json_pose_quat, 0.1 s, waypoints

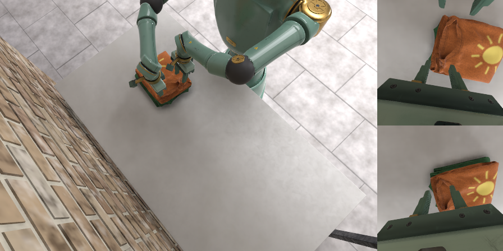R 549 -61 945, 0 -5 -100, -10 -99 5, 47. L 426 -44 932, 24 0 -97, -10 -99 -2, 45. Base. Camera 729 443 1979, -15 -26 -95, -74 67 -6
{"right": {"position": [0.549, -0.061, 0.945], "rotation": [0.027, 0.998, -0.049, 0.003], "gripper": 0.047}, "left": {"position": [0.426, -0.044, 0.932], "rotation": [0.006, -0.992, 0.050, -0.119], "gripper": 0.045}, "base": [0.000, 0.000, 0.000]}

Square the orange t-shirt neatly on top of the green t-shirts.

{"right": {"position": [0.548, -0.063, 0.943], "rotation": [0.029, 0.999, -0.045, 0.007], "gripper": 0.044}, "left": {"position": [0.427, -0.045, 0.932], "gripper": 0.042}}
